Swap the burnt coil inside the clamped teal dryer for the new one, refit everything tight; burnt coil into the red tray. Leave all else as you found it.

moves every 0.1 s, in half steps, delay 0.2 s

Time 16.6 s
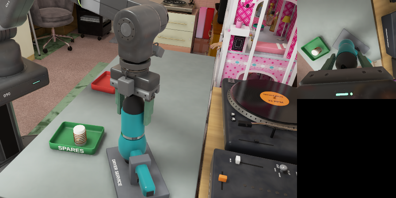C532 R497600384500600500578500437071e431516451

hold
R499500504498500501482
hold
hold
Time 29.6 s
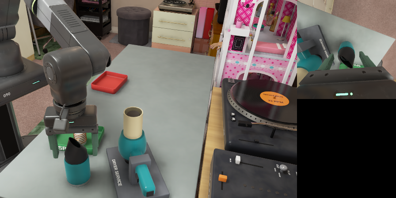C532 R462615369500600500401500486082e417509441

R523416511488490496500
R537430515481486494496
R547450520478482490500
R549466522475480489493
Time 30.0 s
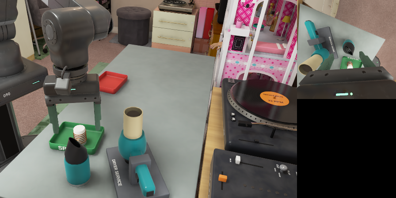C532 R467596370503600491402501479082e413501449

R552474523473480488500
R552478523473480488500
R552478523475480489500
R551478521475482489495
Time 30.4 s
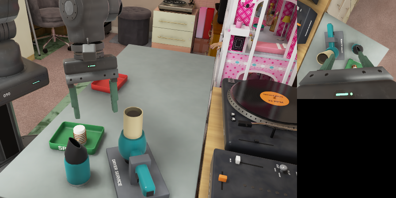C532 R479590374514595474407503463075e413496458

R552478523473482488500
R550478523473480488500
R550482523475480487500
R545500521478482490497
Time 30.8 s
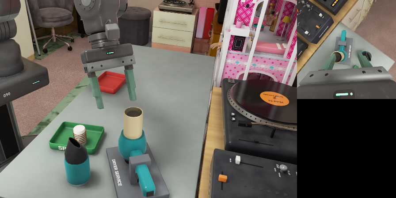C532 R490585378526587459414502449070e413493465

R535522518483486493500
R521532512490492495500
R507530508495498497500
R500518506
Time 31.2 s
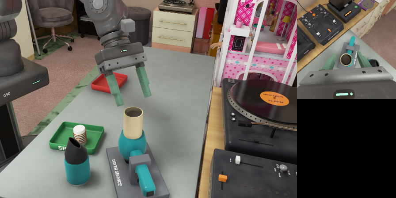C532 R498588381536580451420500440067e415494466

hold
hold
hold
R499518504
R497536505
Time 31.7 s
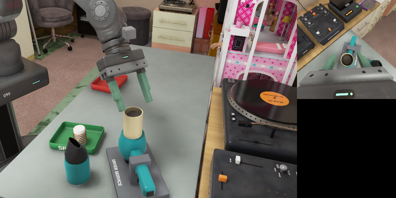C532 R498590381536579451420500440067e416495466

R497552505
R497556505500498500500
R497548505
R497530505
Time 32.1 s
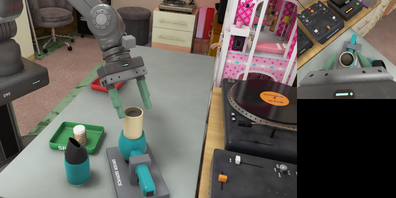C532 R499598381536579451420500440067e420498463

R496516506
hold
hold
R498502507499500498479
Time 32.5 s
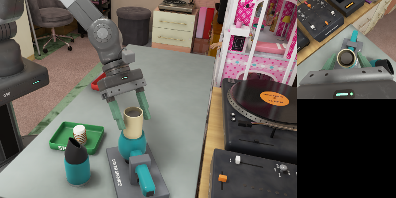C532 R498604381537579451420500440067e421500462

hold
hold
hold
R499502504
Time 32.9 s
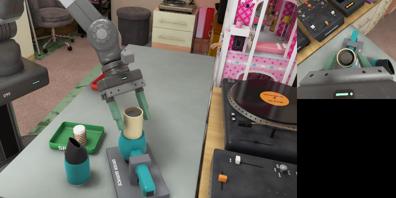C532 R498604381537579452420501439067e421500462

hold
hold
hold
R497486505
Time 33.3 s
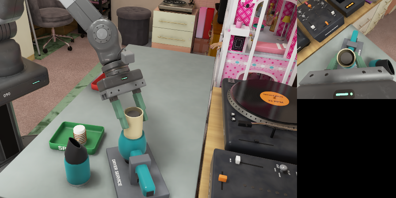C532 R498604381537579452420501440048e421500462

R497466505498502501500
R497440505
R500422506
R507416515500498500500
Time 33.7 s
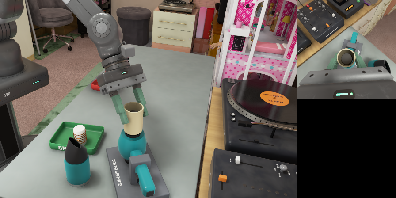C532 R498596381537579451420500440048e418497464

R520426527500494500500
R540466550498490501500
R557512570498488501500
R564538578500486500500
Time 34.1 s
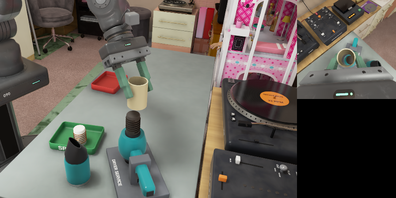C532 R503582386539579452423500437048e415493470

R562544578500484500500
R556548574500484500500
R552556569500488500500
R544568557500490500500
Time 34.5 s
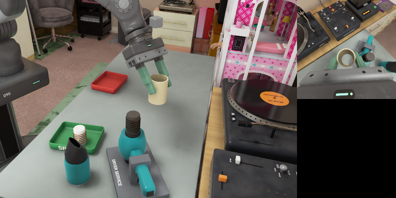C532 R517591402544579457431500428048e423497474

R532582546500492500500
R516592530500494500500
R506596519
R497596509
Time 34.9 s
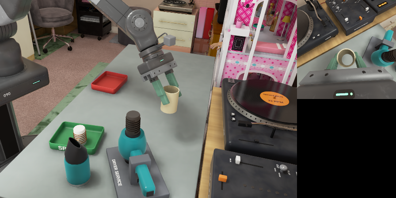C532 R525608412546579460435500424048e433505474

R494592506500500500500
R494574506
R492556509
R492538507
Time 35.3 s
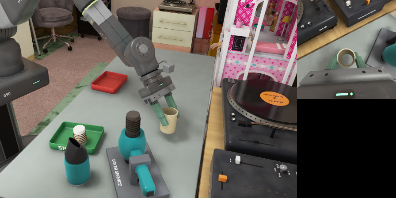C532 R526626412546579461435500424048e440515470

R492526507
R492516507
hold
hold
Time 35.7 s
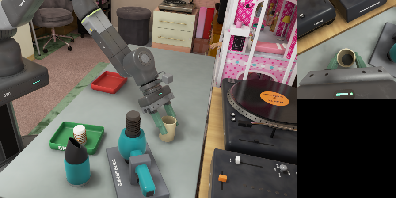C532 R525631412546579460435500424049e441518468

hold
R494506506500500500500
R493506504
hold
hold
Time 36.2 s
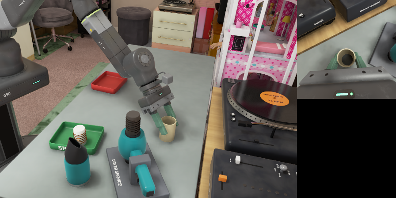C532 R526631412546580461436500424048e441518468

hold
R492506507500500500518
hold
hold
hold
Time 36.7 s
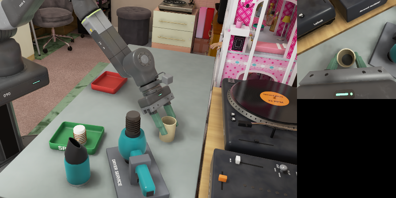C532 R525631412546580461436500424048e441518468

R494506506
hold
R494498506
R492484507
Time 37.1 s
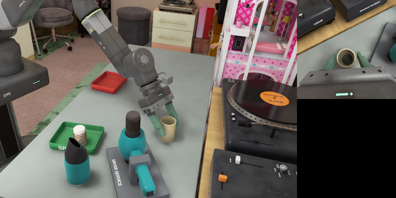C532 R525631412546580461436500424066e442518468

R494462506
R496440506
R492424503
R486416496498502501500
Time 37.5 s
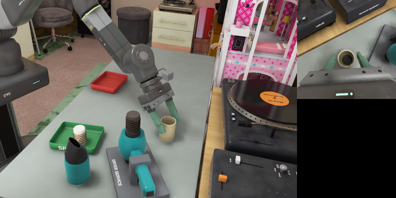C532 R526625412547580461436500423066e438513471

R480416484498506501497
R472420472500508500500
R460430461501510502500
R450440451501512504500
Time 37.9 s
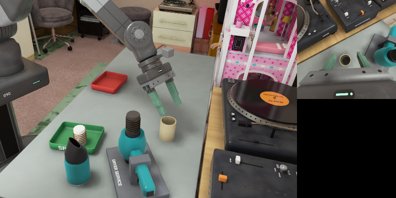C532 R523606409546579460434500425066e430503473

R445448442501514504500
R441454437501514504494
R439458438503514503491
R439462438503516503500
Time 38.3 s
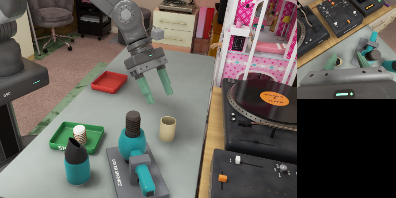C532 R512593396541581457427500431057e421496471

R449480447501514502500
R463514466501510502500
R477532482
R492530494
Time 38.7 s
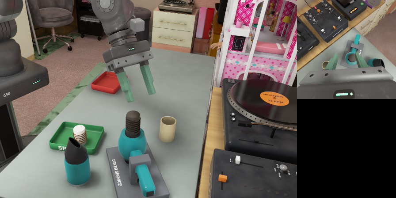C532 R500587383535582455421500439054e416495466

R497518503
hold
R499502504
hold
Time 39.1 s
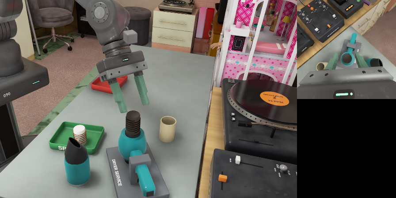C532 R498592382534583455420500440054e417496465

hold
hold
hold
R498500507
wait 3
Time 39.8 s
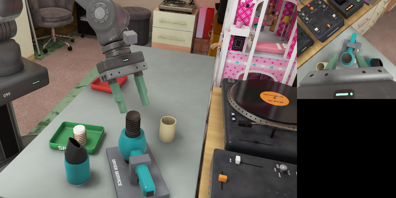C532 R498592382534583455420500440054e417496465

R499512504
R499524504
R497534505
R497536505
R497530505
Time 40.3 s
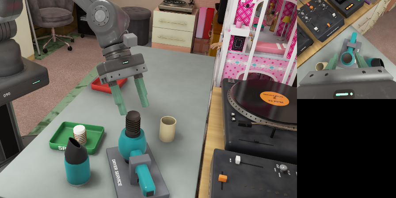C532 R498595382534583455420500440054e418497464

R497522505
hold
R499504503
hold
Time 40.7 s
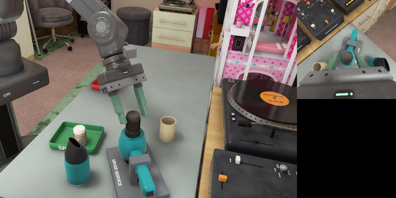C532 R498601382534583455420500440054e420499463

R499502504500502500473
hold
hold
hold
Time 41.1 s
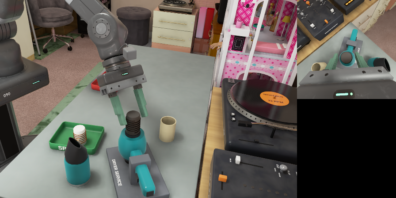C532 R498601382534583455420500440052e420499463

R499500504498500501500
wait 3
R497494505
R497488505
R497484505
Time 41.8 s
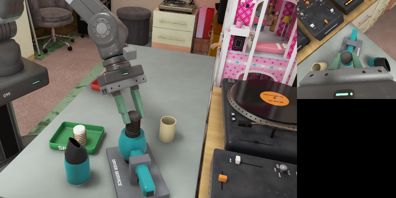C532 R498601382534583455420500440033e420499463

R499488504
hold
hold
hold
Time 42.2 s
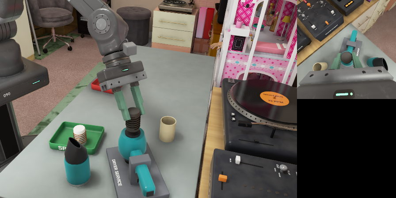C532 R498598382534583455420500440033e419498464

R497484505
R497466509
R491460537500498500500
R483466564500494500500
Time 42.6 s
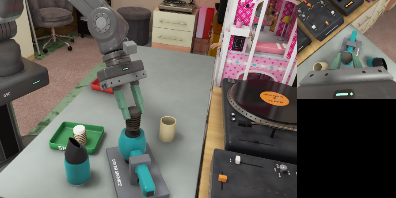C532 R498595382534583455420500440033e418496465

R477488588500492500500
R474514599500492500500
R474526606501492502500
R472528606501492502500
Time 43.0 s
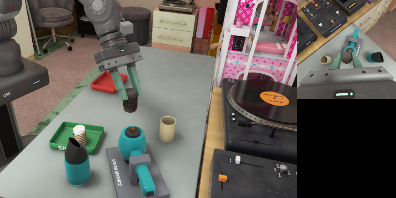C532 R494591397536583456423500436033e411489474

R472528606500492500500
R472528606500492500500
R470530607501492502500
R470530607500492500500
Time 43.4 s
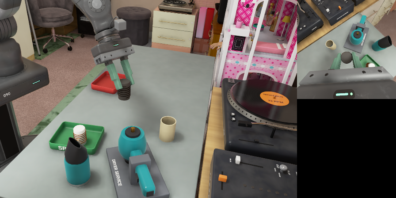C532 R488596419538583459427500432033e406485482

R472530606500492500500
R472530606502492499500
R473530604502492499500
R473530604500492500500
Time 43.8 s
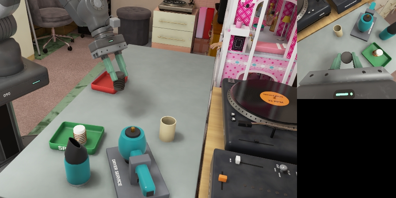C532 R483601442541582461431499427033e403482489

R472530606501492502500
R472530606503490501500
R473528604502490499500
R473528604500492500500
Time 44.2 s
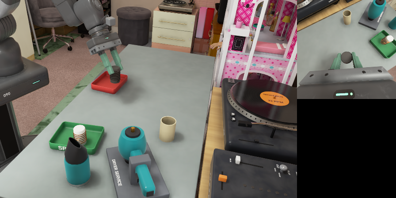C532 R477607464543583463436499423033e403482496

R477528607500492500500
R478530604500492500500
R481546582501494502500
R488562559501496502500
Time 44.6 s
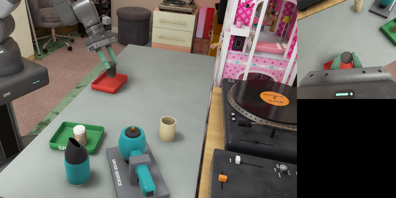C532 R471613487546582466441500419033e406483505

R496564533
R500552513502498499500
R501536504
R499522504
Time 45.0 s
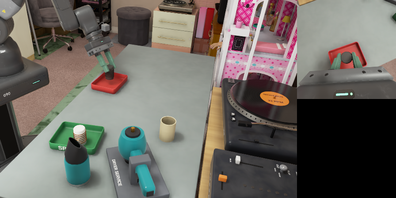C532 R469625497546583468444499417033e419491509

R501510504
hold
hold
hold
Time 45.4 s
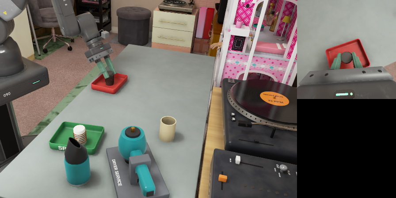C532 R469629496547583468444500417033e422493508

hold
hold
R502500506
R504500505
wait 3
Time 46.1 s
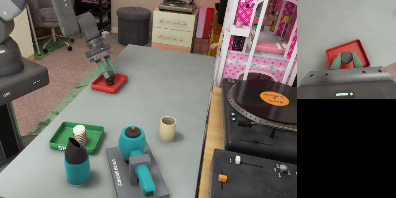C532 R469629497547583469444500417033e422493508

R502500506500500500519
hold
hold
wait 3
R499492504
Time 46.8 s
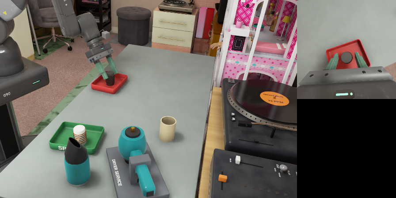C532 R469629497547583469444500417052e422493508

R499478504
R500456500500502500500
R501434491498504501500
R498436467498508501500
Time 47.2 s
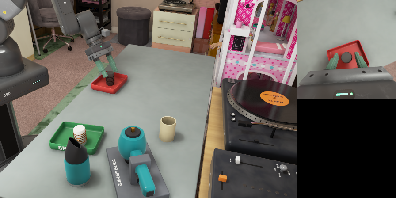C532 R469624496546583468444500417052e416489508

R493458435499516498500
R491478410499524498500
R491490402498526501500
R491494402498524501500
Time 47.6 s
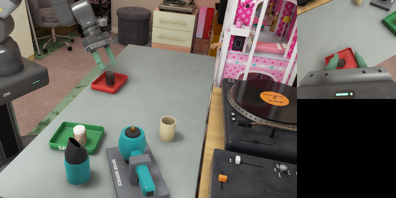C532 R467614482543583463435500424052e405483503

R488496401497524499500
R488496401497526499500
R488496401498526501500
R490496400498524501500
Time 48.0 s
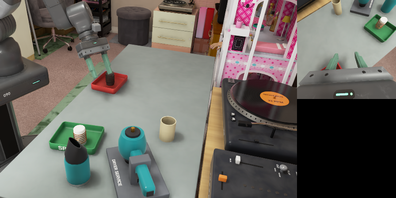C532 R465613459535582456422500438052e404483493

R488498401497524499500
R489498403497526499500
R489496403498526501500
R489496403498524501500
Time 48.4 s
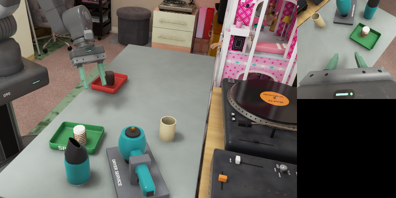C532 R462612437526582449411500454052e405484484

R488496401497524499500
R488500401497526499500
R489504404498524501500
R491516423498520501500
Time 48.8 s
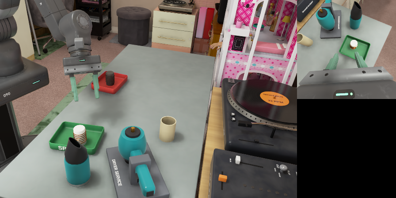C532 R459611414517582445404500471052e406486475

R494536449498514501500
R496542476498508501500
R497534492
R499522503
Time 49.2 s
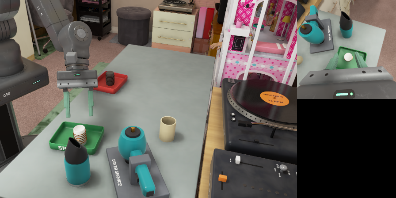C532 R457617401510582443402499482052e411492466

hold
hold
hold
hold
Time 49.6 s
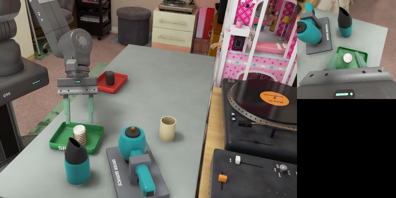C532 R457620401510582443402499482052e413493465

hold
R497502503
hold
hold
R499504503
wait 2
R497512505
R497524505
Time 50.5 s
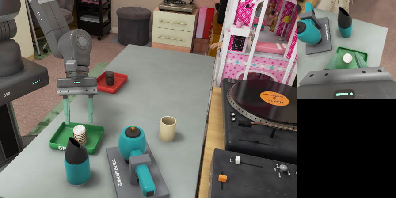C532 R457620401510582443402499482052e413493464

R497536503
R495538504
R495532504499500498500
R497522503
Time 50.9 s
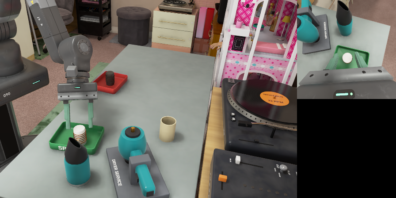C532 R457626401510581443402499482052e416497460

hold
R499504504
hold
R499502503500500500475
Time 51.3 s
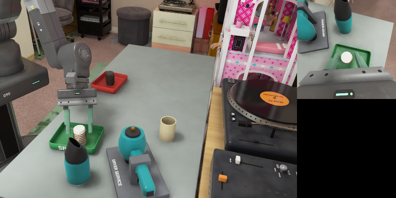C532 R457629401510581443402500482052e417499458

hold
hold
R497502505
hold
hold
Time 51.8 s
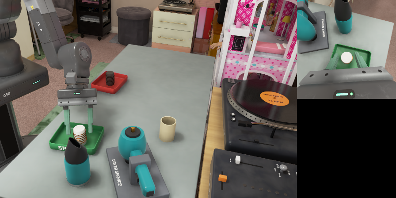C532 R457629401510581443402500482035e417499458

hold
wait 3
R499484503
R499464503
R505440503500498500500
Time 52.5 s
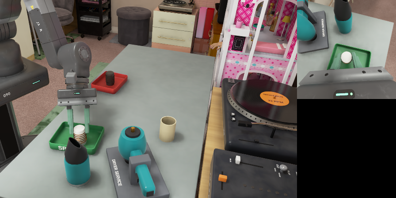C532 R457628401510581443402500482033e416498459

R516422497500494500500
R539422485498486501500
R561430475498480501500
R576440468498476501500
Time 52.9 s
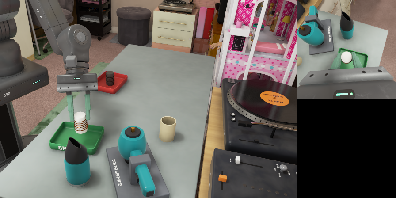C532 R461612399514581444403500477033e409490467

R582444467500474500500
R584446466500472500500
R584446468498472501500
R582448468498472501500
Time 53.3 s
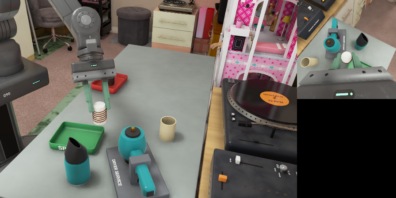C532 R479599390524582448409500458033e410490469

R578458470500474500500
R560492478500480500500
R536526488498486501500
R516536497
